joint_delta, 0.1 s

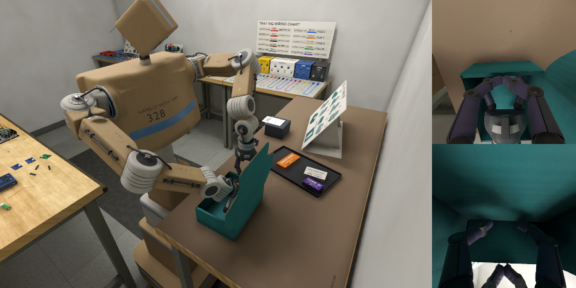R joints 72 8 -111 66 -21 17 -29, 409 62 17, -2 73 -69, -100 -3 -1, 41, tips 0 -28 146, 0 30 146. L joints 104 -4 -124 79 -58 19 -3, 408 73 92, 1 0 -100, 100 4 1, 0, tips 0 4 144, 0 -9 145. Torso joints 567. Base. Camera 751 -546 719, -52 66 -55, 80 59 -5

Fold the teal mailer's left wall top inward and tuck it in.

R496492497489496501501485t500501500i500497500 L492504497502503497500501t500497499i500506498 T499 B500500500
